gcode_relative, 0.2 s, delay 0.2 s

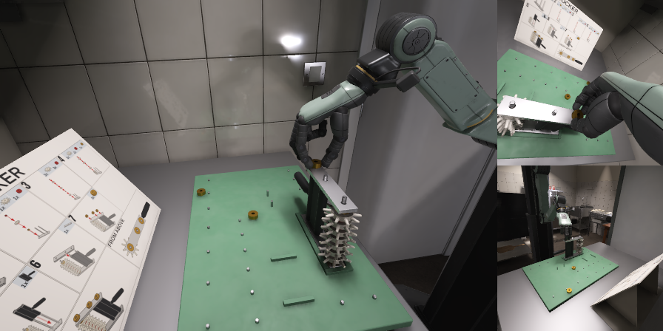R 489 20 193, 0 0 -100, 97 -23 0, 16, tips 19 38 148, 31 72 150, 8 74 150, -13 49 70. Base. Camera 631 481 422, 2 -89 -46, -100 0 -4

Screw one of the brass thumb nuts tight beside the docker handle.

G91 G1 X0.8 Y-0.6 Z-0.1 A0.2 B-0.1 C-15.0 S1.6
M100 (ring) 0.0 0.9 -0.4
